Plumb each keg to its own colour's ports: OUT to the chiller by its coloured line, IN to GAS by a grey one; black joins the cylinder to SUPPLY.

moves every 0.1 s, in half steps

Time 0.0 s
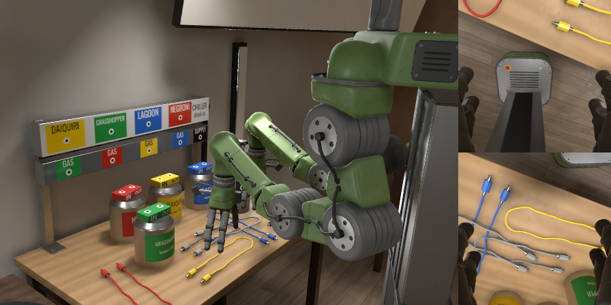C517 R527644587500600500470500405126t518426647i518574647m482574647r482426647e575604530 L499644517500600500530500595126t518574647i518426647m482426647r482574647e537597452

R501498498 L501498498t500499500i500501500m500501500r500499500
R497500493500498500500t500506500i500494500m500494500r500506500 L496494500502496501500t500494500i500506500m500506500r500494500
R491504487500494500500t500512500i500489500m500489500r500511500 L487488501504490505500t500488500i500512500m500512500r500488500
R478512475498484499500t500511500i500489500m500489500r500511500 L470478502507480507500t500489500i500511500m500511500r500489500
R463518460497476498500t500509499i500490499m500490499r500510499 L451464507512468510500t500491500i500511500m500511500r500489500
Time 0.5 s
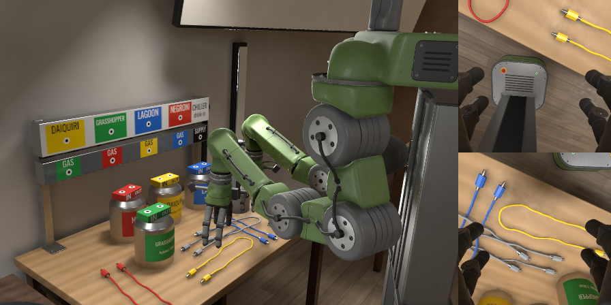C517 R523646583501600499478499402107t518438647i518562647m482562647r482438647e574604530 L494641518496600504519497598107t518561647i518439647m482439647r482561647e537597452

R451526446497468498500t500506500i500489500m500489500r500511500 L435448509517458515500t500494500i500511500m500511500r500489500
R447530434497462498500t500505500i500489500m500489500r500511500e494504494 L425438507520450517500t500495500i500511500m500511500r500489500
R447530427497460498500t500505500i500488500m500488500r500512500 L421432502523448517500t500495500i500511500m500511500r500489500
R452532423495460497500t500507500i500489500m500489500r500511500 L421428495523446517500t500493500i500511500m500511500r500489500
R457532419495460497500t500508500i500489500m500489500r500511500 L421426491525446516500t500492500i500511500m500511500r500489500
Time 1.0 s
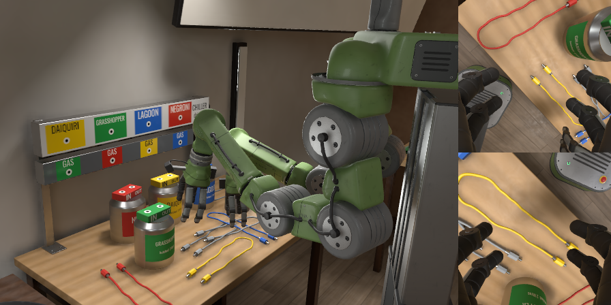C517 R510655565505600497513496401080t518448647i518545647m482545647r482455647e572606529 L473623520477596516475478594080t518551647i518455647m482455647r482545647e531596455

R462532414495458497500t500508500i500488500m500488500r500512500 L423424487527446517500t500492500i500511500m500511500r500489500
R467530413497458498500t500509500i500488500m500488500r500512500 L426424482526448514500t500491500i500512500m500512500r500488500
R472530414498458496500t500509500i500488500m500488500r500512500 L427422478528448515500t500491500i500512500m500512500r500488500
R475530411496458495500t500509500i500489500m500489500r500511500 L430420473531448515500t500492500i500511500m500511500r500489500
R482530408496458495500t500511500i500494500m500494500r500506500 L433418467531450515500t500489500i500506500m500506500r500494500
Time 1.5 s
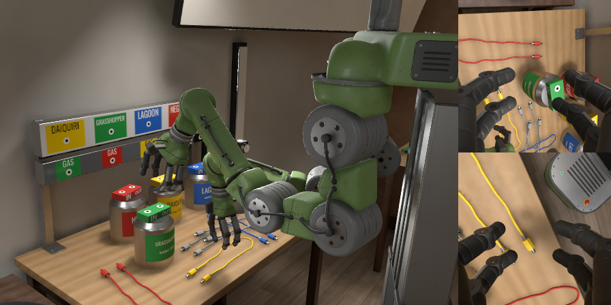C517 R501663542512599498550492414049t518463647i518527647m482527647r482472647e570609527 L452602515455586524440450563050t518538647i518472647m482472647r482528647e525595456

R487530407496460495500t500512500i500496500m500496500r500504500 L437418461532450513500t500488500i500504500m500504500r500496500
R493530406496460495500t500502499i500497499m500497499r500503499 L439416457534450514500t500498499i500503499m500503499r500497499
R499528412497462498500t500504499i500491498m500491498r500509498 L447420457534454514500t500496499i500509498m500509498r500490498
R504524422497464498500t500503500i500499500m500499500r500501500 L456428458530460512500t500496500i500501500m500501500r500499500
R506516442497472498500i500502501m500502501r500498501 L469446466522470509500
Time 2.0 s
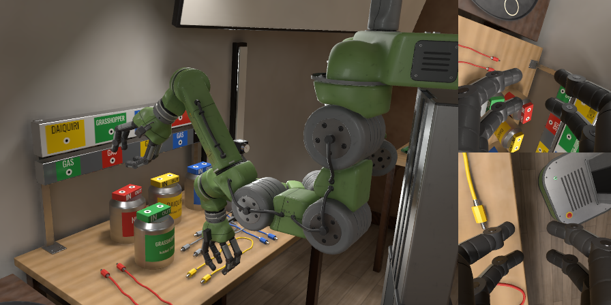C517 R500671519516599501576488437034t518472646i518522646m482522646r482478646e568612523 L437582504435572525430431517034t518527647i518478646m482478646r482522646e518593456

R505510463497484498500t500500501i500502500m500502500r500498500 L481464478515482507500t500499500i500499500m500499500r500502500
R506506480498492499500t500502500i500502500m500502500r500498500 L492480490508490505500t500498500i500498500m500498500r500502500
L499492494503496502500
hold
Rt500501500
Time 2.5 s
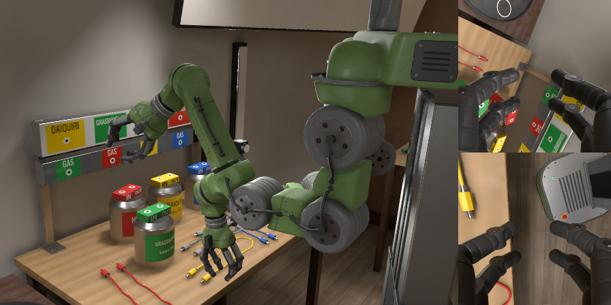C517 R501672515517599501580487441034t518474647i518524646m482524646r482476646e568612523 L435578502432569524430429509034t518525647i518476646m482476646r482524646e517593456

L503498499
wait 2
R503498499 L504498500
hold
L504498498
hold
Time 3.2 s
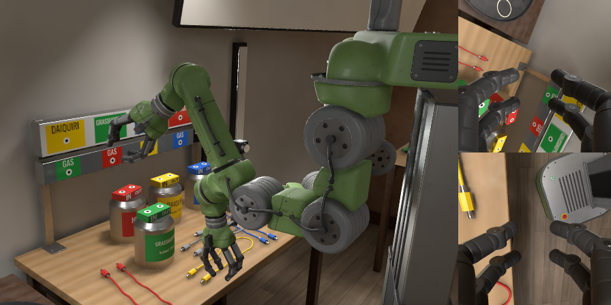C517 R501672515517599501580487441034t518475647i518524646m482524646r482475646e568612523 L435578502432569524430429509034t518525647i518475646m482475646r482524646e517593456

hold
hold
B502494501
B506485502
B510474504
B514465505
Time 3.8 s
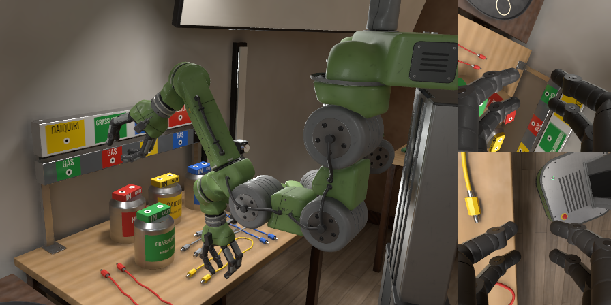C517 R500672520517599501580487441034t518475647i518525646m482525646r482475646e567612529 L434578505432569525430429508034t518525647i518475646m482475646r482524646e517593462

B517456506
B520449506
B522444507
L503498499 B524441508
B525439509
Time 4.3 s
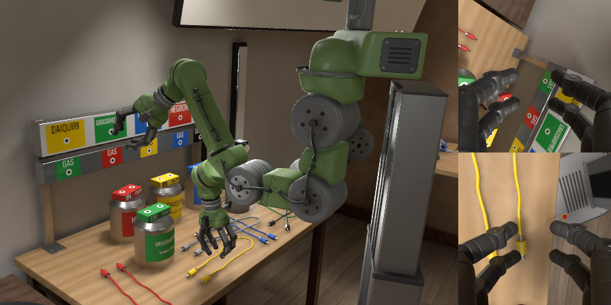C517 R497672545517599501581487443034t518475647i518525646m482525646r482475646e563612558 L432578530432569523430429507034t518525647i518475646m482475646r482524646e515593489

B525439508
B524441508
B522444508
B521448507
B518455506
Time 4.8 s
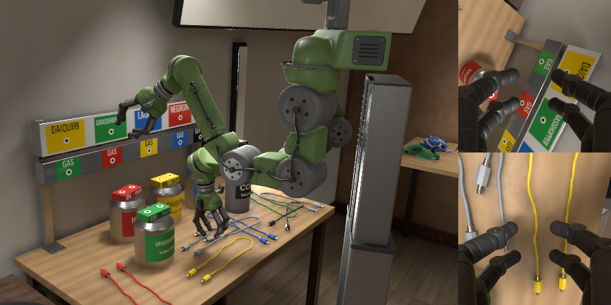C517 R492672580516599501583487446034t518475647i518525646m482525646r482475646e558612590 L426578562431569520430429505034t518525647i518475646m482475646r482524646e511593520

B515463505
B511472504
B507481502
B503491501
hold
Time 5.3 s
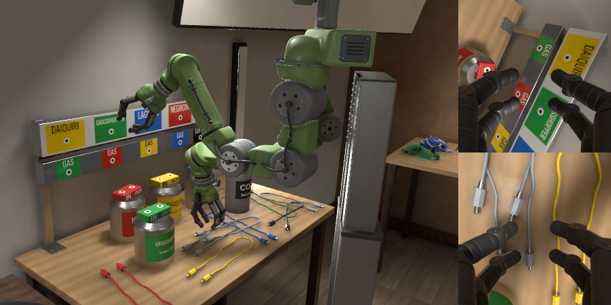C517 R489672593517599502584487447034t518475647i518525646m482525646r482475646e555612604 L424578575431570519430429504034t518525647i518475646m482475646r482524646e510593534

hold
hold
hold
hold
R501500503
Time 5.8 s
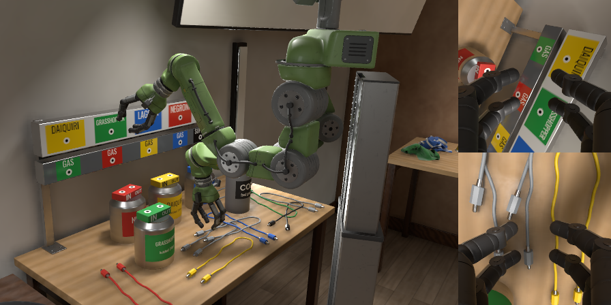C517 R489672592516599502584487447034t518475647i518525646m482525646r482475646e555612604 L424578573431569520430429504034t518525647i518475646m482475646r482524646e509593534

hold
hold
hold
R488496497500502504500
R470490495499504509500
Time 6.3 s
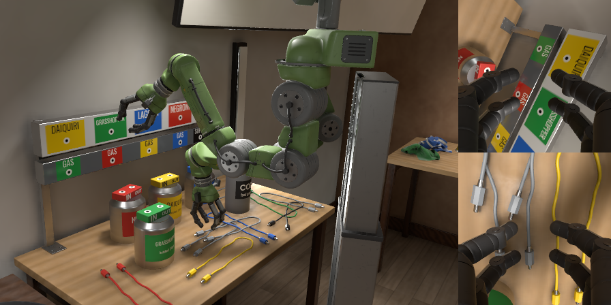C517 R488672592515599502584488446034t518475647i518525646m482525646r482475646e555612604 L424578574431569519430429504034t518525647i518475646m482475646r482524646e510593534

R442480494498508518500
R425478495498510522500
R435508495497510519500
R460542496499506513500
R482550498
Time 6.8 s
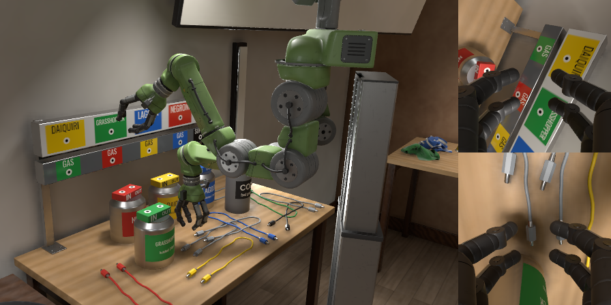C517 R473673591501600499580499441034t518475647i518525646m482525646r482475646e548614603 L424578574431569519430429504034t518525647i518475646m482475646r482524646e510593534

R497538501500500504500
R503520499
hold
R503500499
hold
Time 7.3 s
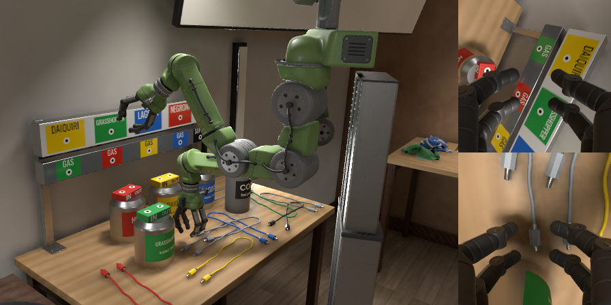C517 R472678591499600499580500441034t518475647i518525646m482525646r482475646e549616603 L424578574431569519430429504034t518525647i518475646m482475646r482524646e510593534

R503504499t500503500i500498500m500498500r500502500
R500530500500496500500t500503499i500497499m500497499r500503499
R500554500500494500500t500508498i500489497m500489497r500511497
R500550500t500501500i500499500m500499500r500501500
R502530501t500505499i500493499m500493499r500507499
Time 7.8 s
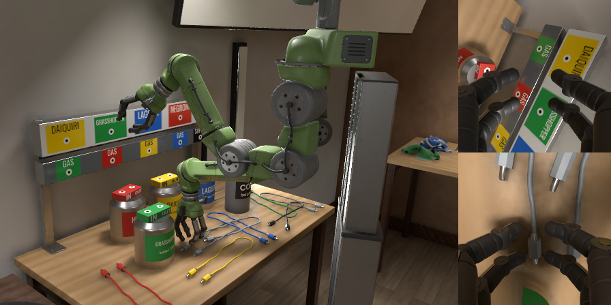C517 R472686591500600499582499443022t518480645i518518645m482518645r482482645e548618603 L424578574431569519430429504034t518525647i518475646m482475646r482524646e510593534

R503512499t500498501i500503502m500503502r500497502
hold
Ri500504501m500504501
R502498501500498500500
R500500500r500499500
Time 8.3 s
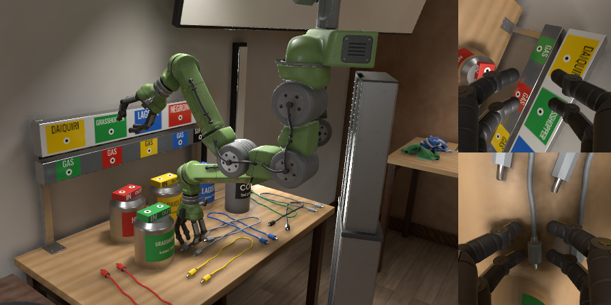C517 R472689591500600499582500443026t518479646i518521646m482521646r482479647e548619603 L424578574431569519430429504034t518525647i518475646m482475646r482524646e510593534

hold
hold
R503500499
R503504499
R503506499
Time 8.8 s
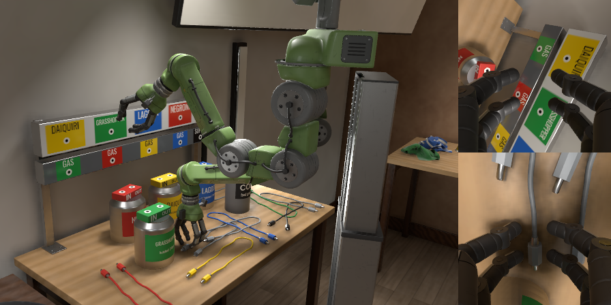C517 R472690591500600499583500444026t518479646i518521646m482521646r482479647e548619603 L424578574431569519430429504034t518525647i518475646m482475646r482524646e510593534

R501506498
R501506498
R500506500
R502504501
R502504501
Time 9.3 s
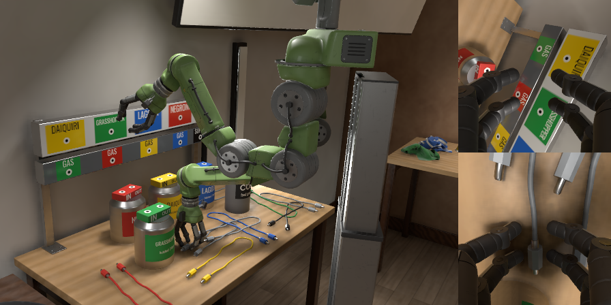C517 R472692591500600499583500444026t518479646i518521646m482521646r482479647e548619603 L424578574431569519430429504034t518525647i518475646m482475646r482524646e510593534

R503506499
R501506498
R501506498
R503508499
R503498499
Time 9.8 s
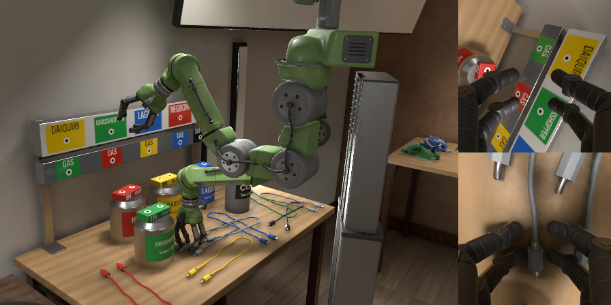C517 R472692591500600499582500443026t518479646i518521646m482521646r482479646e547619603 L425578574431569519430429504034t518525647i518475646m482475646r482524646e510593534

Ri500500501
R500500500r500499500
hold
hold
hold
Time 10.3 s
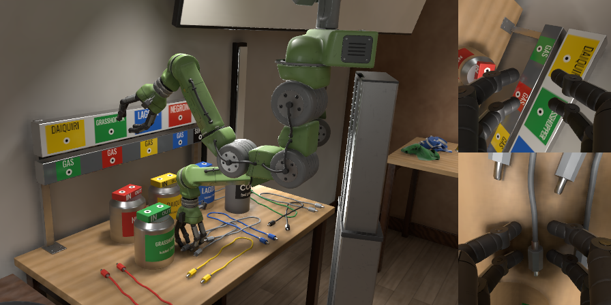C517 R471692591500600499582500443027t518479646i518522647m482521646r482478646e547619603 L424578574431569519430429504034t518525647i518475646m482475646r482524646e510593534

R503502499
R503504499t500502500i500497500m500498500r500502500
Rt500504500i500495500m500496500r500505500
Rt500504500m500496500
Rt500504500i500495500m500496500r500505500
Rt500504500i500495500m500496500r500505500
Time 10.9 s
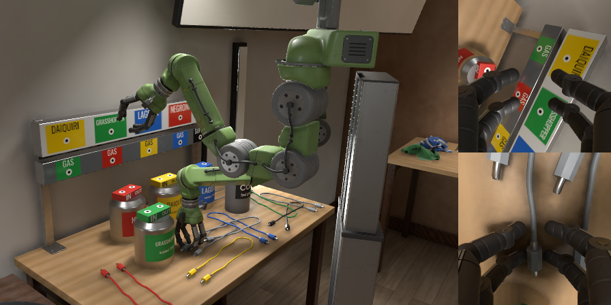C517 R472692591500600499582499443018t518484646i518518647m482517646r482483646e547619603 L424578574431569519430429504034t518525647i518475646m482475646r482524646e509593534

Rt500504500i500495500m500496500r500505500
Rt500504500i500495500m500499500r500502500
Rt500504500i500495500m500501500r500499500
Rt500504500i500495500r500499500
Rt500504500i500495500
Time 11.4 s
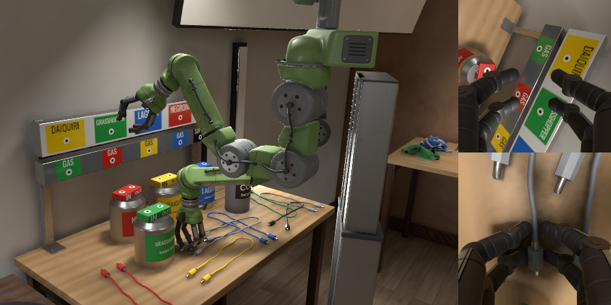C517 R472692591500600499582500443006t518490646i518512647m482517647r482484647e547619603 L424578574431569519430429504034t518525647i518475646m482475646r482524646e509593534

Rt500504500i500495500
Rt500504500i500495500
Rt500505500i500494500
Rt500506500
Rt500502499i500495499
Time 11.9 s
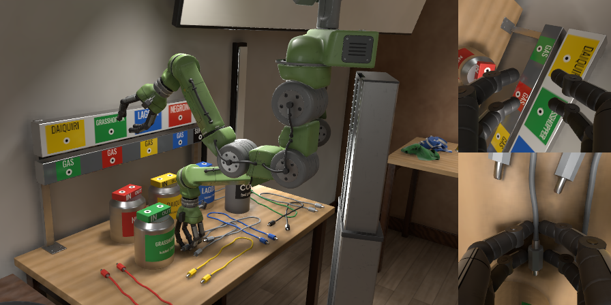C517 R471692591500600499582500443003t518493648i518512648m482517647r482484647e547619603 L424578574431569519430429504034t518525647i518475646m482475646r482524646e509593534

Rt500508496i500488495m500490497r500510497
Rt500515493i500479490m500481493r500519493
Rt500519490i500473486m500476489r500524489
hold
hold
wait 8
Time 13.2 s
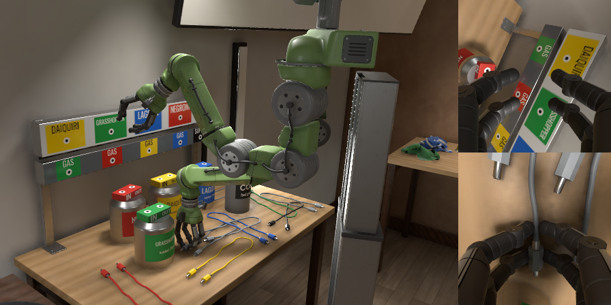C517 R472692591500600499582500443003t518493647i518512647m482515646r482487646e547619603 L424578574431569519430429504034t518525647i518475646m482475646r482524646e509593534

R502492501 L505504503504496498500
R502476501 L510510506510490495500
R501444498 L516520512519482488500
R503416499499502502500 L524530518528474482500
R504396512498504499500 L533538523534466479500
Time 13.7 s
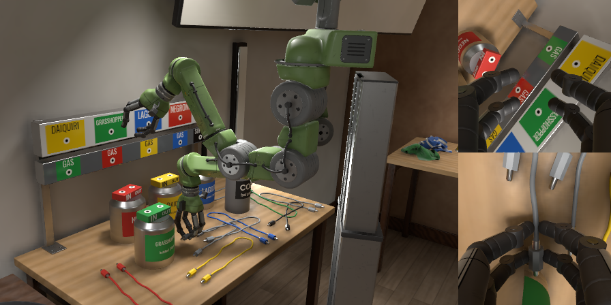C517 R472679591499600499582500443003t518493647i518512648m482515646r482487646e549617604 L428584577435573520424438481034t518525647i518475646m482475646r482524646e510595535

R504392531496506495500 L536544525538462477500
R505414567491512492500 L536546525538458474500
R506444600486518489500 L536550525537456471500
R505462612484520488500 L537550523535456470500
R506468607485520490500 L540550523534456472500
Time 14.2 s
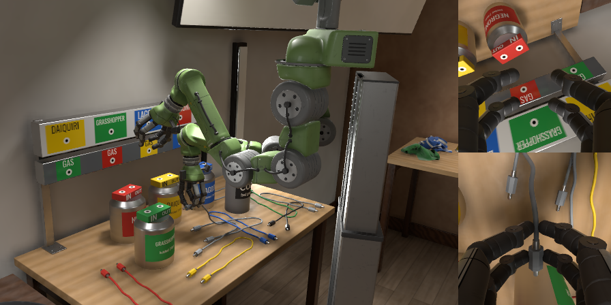C517 R473661613506599487573487433003t518493647i518512648m482515646r482487646e546609609 L438597584445580523430471435034t518525647i518475646m482475646r482524646e514601536

R508474585487516494500 L542552519531454473500
R509482557492512497500 L544554516530452471500
R507490530496506500500 L546554513528452470500
R503494511500502500500 L547556511526452469500
L549560509522450469500
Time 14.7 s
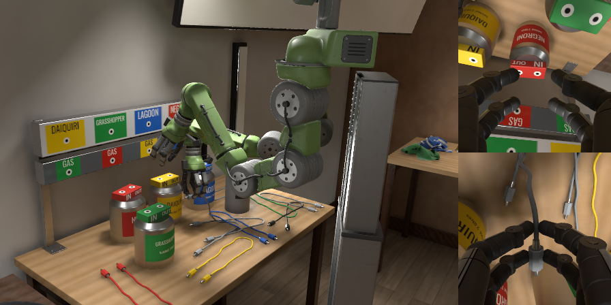C517 R474658624506598480567481428003t518493647i518512648m482515646r482487646e544606614 L450612588457587523464507407034t518525647i518475646m482475646r482524646e518608535

L549564509519448470500
L551568509517448468500
L551570506513448468500
L552570504510446469500
L553572502507444469500
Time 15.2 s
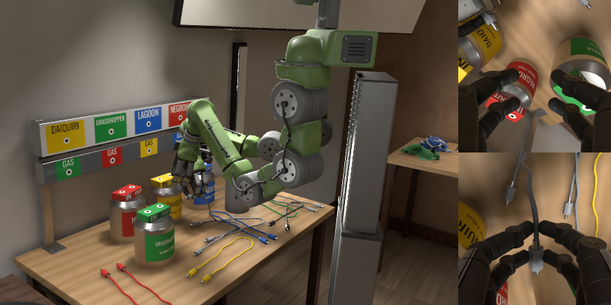C517 R474658624506598481567482428003t518493647i518512648m482515646r482487646e543606614 L464631590473595517517522404034t518525647i518475646m482475646r482524646e523615533

L554574501504444472500
L553576498501444472500
L555578495498444473500
L557580491494444475500
L557580488491444478500
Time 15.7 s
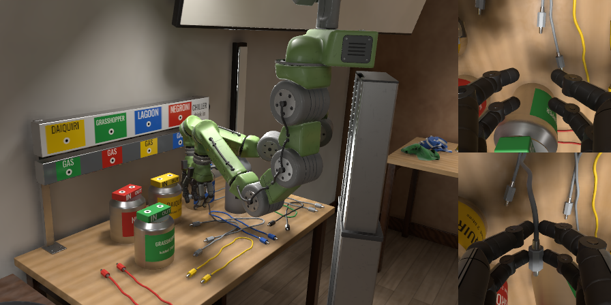C517 R474658624506598481567482428003t518493647i518512648m482515646r482487646e543606614 L477651589489599507563512423034t518525647i518475646m482475646r482524646e528621531

L555582487489446479500
L540584489492460486500
L521580492495480492500
L509558496499492497500
L504534498
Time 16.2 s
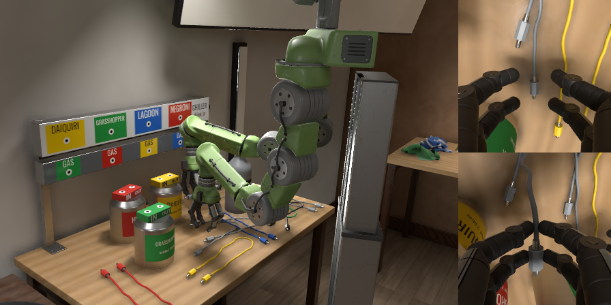C517 R474658624506598481567482428003t518493647i518512648m482515646r482487646e543606614 L486672587500600499583499445034t518525647i518475646m482475646r482524646e531627529

L501514498
L501504498
hold
hold
L492518486t500497500i500502500m500502500r500498500
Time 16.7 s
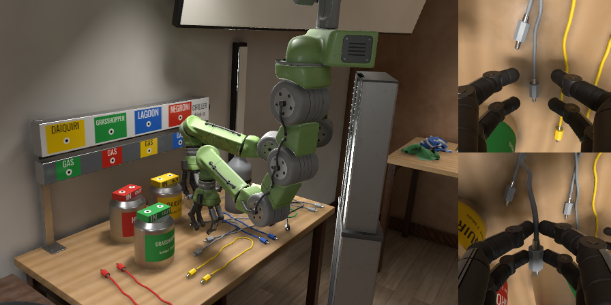C517 R474658624506598481567482428003t518493647i518512648m482515646r482487646e543606614 L486674587499600499583500445033t518525647i518475646m482475646r482524646e532628528

L485540474t500497499i500503499m500503499r500497499
L487556475t500492498i500511497m500511497r500489497
L492562483t500499500i500501500m500501500r500499500
L498554492t500495499i500507499m500507499r500493499
L500542496t500503501i500497502m500497502r500504502
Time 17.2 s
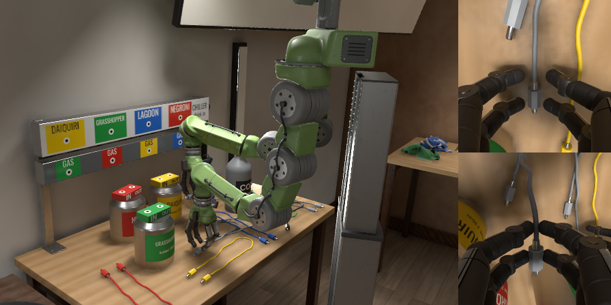C517 R474658624506598481567482428003t518493647i518512648m482515646r482487646e543606614 L483688583500600499583500445020t518518645i518483645m482483645r482517645e533629525

L501530498
L501522498t500503501i500496501m500496501
hold
L503502499
Lt500498500i500502500m500502500r500497500
Lt500496500i500504500m500504500r500495500
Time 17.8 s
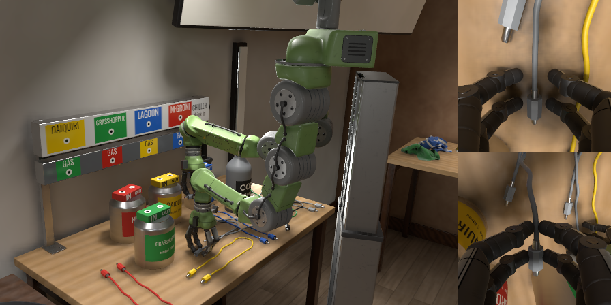C517 R474658624506598481567482428003t518493647i518512648m482515646r482487646e543606614 L483692583499600499583500445026t518521646i518480646m482479646r482521647e533630524

L501502498t500496500m500504500
Lt500495500i500504500m500504500r500495500
Lt500496500i500504500m500504500r500495500
Lt500495500m500504500r500495500
Lt500495500i500504500m500499500r500499500
